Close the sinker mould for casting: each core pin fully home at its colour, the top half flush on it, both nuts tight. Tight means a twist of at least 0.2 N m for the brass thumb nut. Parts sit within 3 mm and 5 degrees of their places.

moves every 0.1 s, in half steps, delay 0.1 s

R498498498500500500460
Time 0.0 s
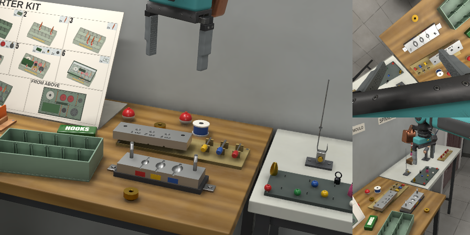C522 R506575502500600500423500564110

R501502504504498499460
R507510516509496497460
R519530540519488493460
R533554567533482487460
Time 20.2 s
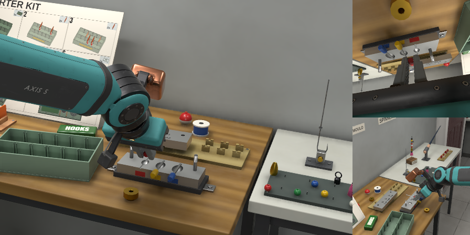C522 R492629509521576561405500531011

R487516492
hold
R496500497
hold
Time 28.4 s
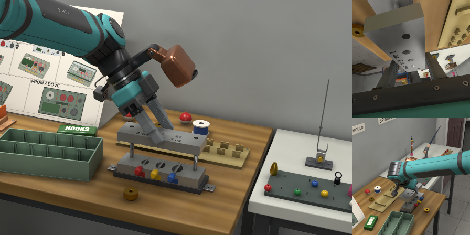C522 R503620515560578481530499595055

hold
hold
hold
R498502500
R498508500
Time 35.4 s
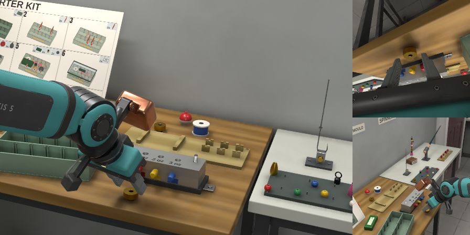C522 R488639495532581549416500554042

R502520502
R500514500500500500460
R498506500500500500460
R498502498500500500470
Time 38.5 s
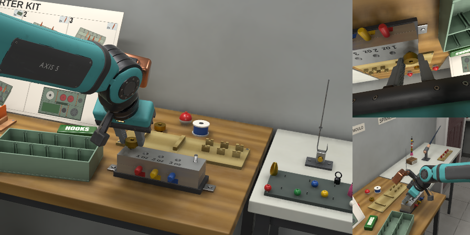C522 R486627524513581557403500523028

hold
hold
R500500500500500500512
hold
hold
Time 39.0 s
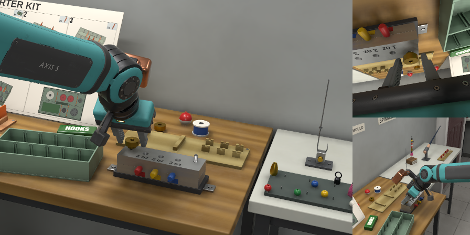C522 R486627524513581557403500523040

hold
R498498498496500501500
R498498498486500502500
R498500498473498505500
R499500496460496509500
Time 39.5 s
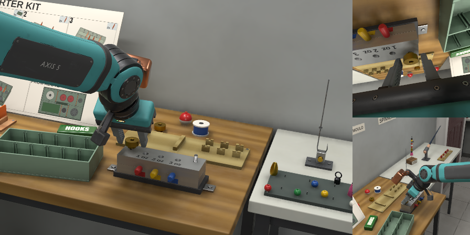C522 R486627524513584554403500523040

R499500494449490512500
R497500493443482510500
R497500493440464506500
R497500493443444502500
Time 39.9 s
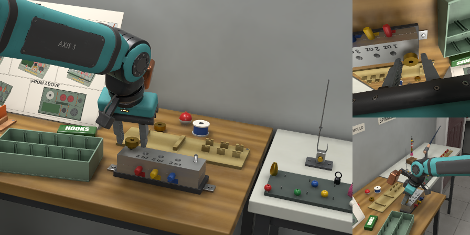C522 R486628524506595531401500517040

R497500493449418499500
R499498494460394495500
R499498494473374493500
R501498496483364493500
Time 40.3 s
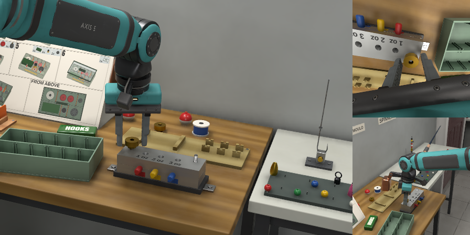C522 R486628523499600506404501473040

R499498496490360496500
R500498498494360497500
R500498498498358500500
R500498498500358500500
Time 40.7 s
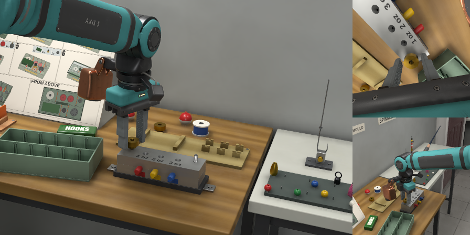C522 R486628523500600500447500415040

R500498498500358500500
R498498498500358500500
R498498500500364500500
R498498500500374500500
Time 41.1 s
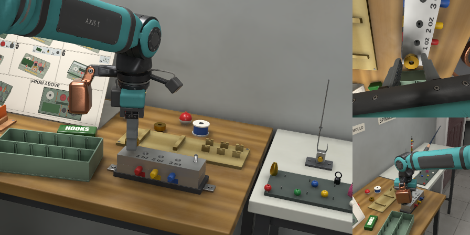C522 R486628523500600500511500401040

R500498500500396500500
R500498498500426500500
R500498498500454500485
hold
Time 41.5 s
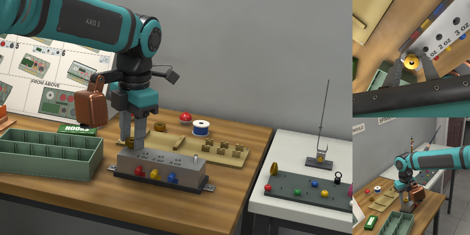C522 R486628523500600500565500424040

hold
hold
R498498500500520500500
R498500500500556500500
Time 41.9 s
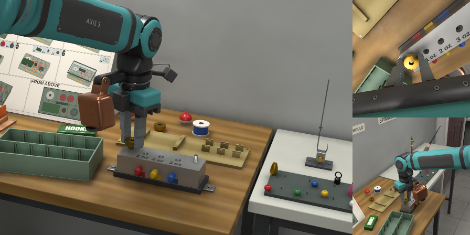C522 R486628523500600500572500431028

R498500500500596500500
R498500500500626500500
R498500500500644500500
R498500500500652500500
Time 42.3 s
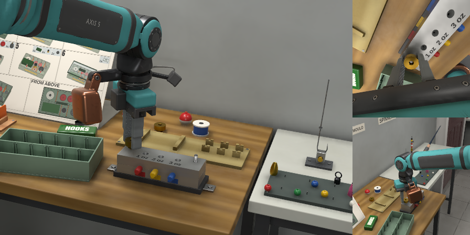C522 R486628522500600500532500405028

R498500500500654500500
R498500500500654500500
R498500500500656500500
R498500500500656500500
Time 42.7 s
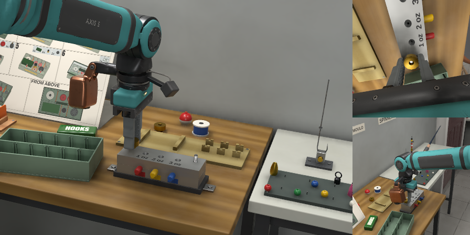C522 R486628522500600500453500412028

R498500500500656500500
R498500500500656500500
R498500502500656500500
R498500502502656500500
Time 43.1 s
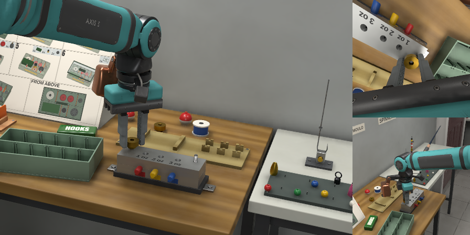C522 R486628522500600499403500474028

R500500502502656500500
R500500502502656500500
R500500502500656500500
R500500502500656500500
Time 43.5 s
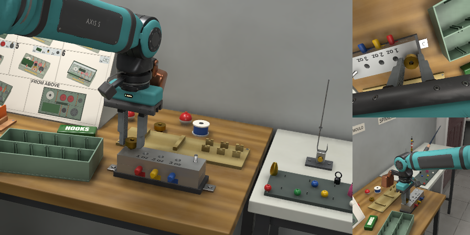C522 R486628522500600499416500554028

R500500500500656498500
R500500500500656498500
R500500500500656498500
R500500500500656498500
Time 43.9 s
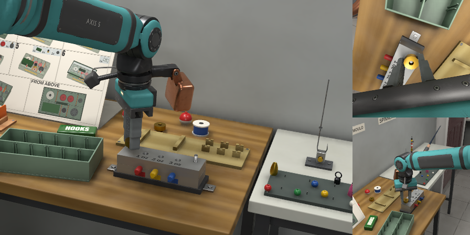C522 R485628522499600500482500598028

R500500500500656500500
R500500500500656500500
R500500500500656500500
R500500500500654500500
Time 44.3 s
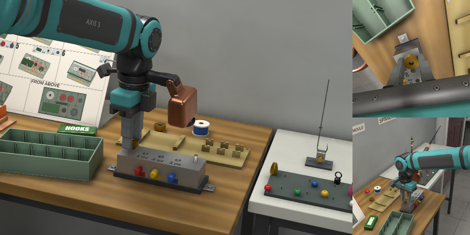C522 R485628523499600500560500580028

R500500500500654500500
R500500498500648500500
R500500498500628500500
R500500498500598500500
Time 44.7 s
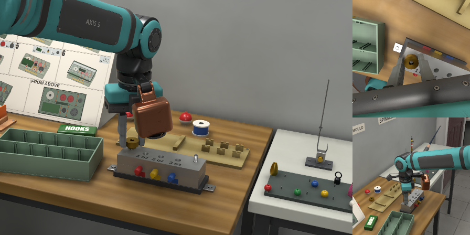C522 R486628523500600500599500512028

R500500498500560500500
hold
hold
hold
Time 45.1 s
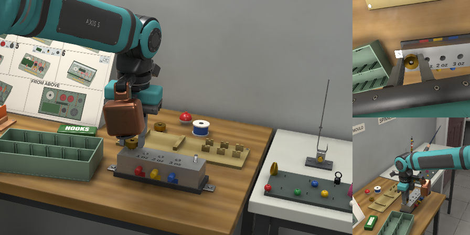C522 R486629523500600500598500479028

R498500498500502500500
hold
hold
R498500498500500500510
hold
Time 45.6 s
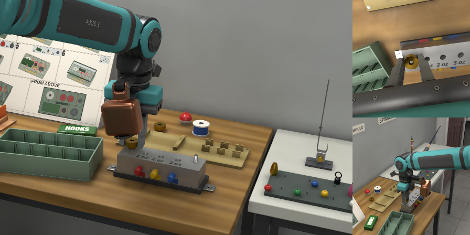C522 R486629523500600501597500477028

hold
hold
R500498498500488500500
R500496500500454500500
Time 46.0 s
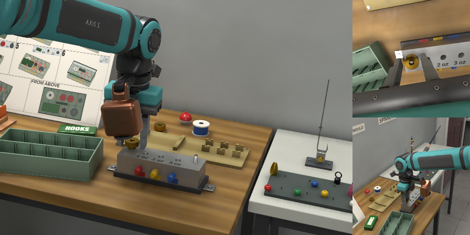C522 R486629523500600500598500478038

R500496500500416500500
R500496500500382500500
R500496498500362500500
R498498498500352500500
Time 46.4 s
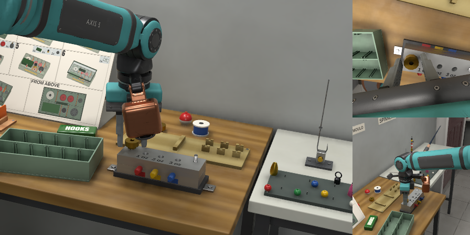C522 R486629523499600500595500530038

R498498498500348498500
R498498498500346498500
R498498498500346498500
R500498498500346500500
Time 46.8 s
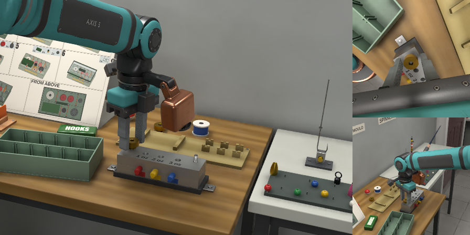C522 R486629523500600500553500585038

R500498498500348500500
R500498498500348500500
R500496498502348500500
R498496498502346500500
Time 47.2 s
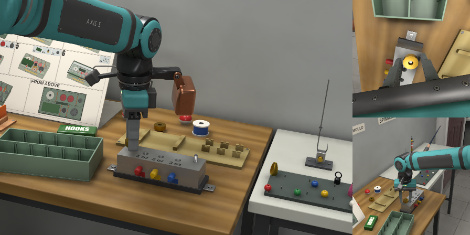C522 R486629523500600499464501593038

R498496498502346500500
R498498498500346500500
R500498498500346500500
R500498498500346500500
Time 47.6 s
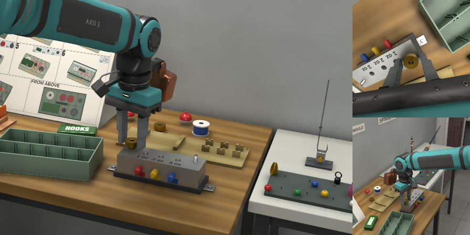C522 R486629523500600500407500537038

R500498498500346500500
R500498498500346500500
R500498498500348500500
R500498500500348500500
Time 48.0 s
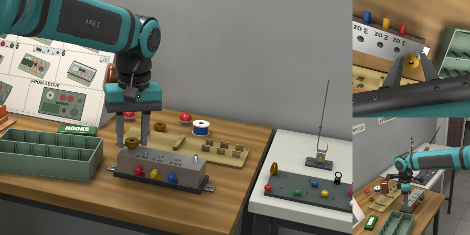C522 R486629523501600500410500457038

R500498500500348500500
R498498498500346500500
R498498498498350500500
R498498498498360500500
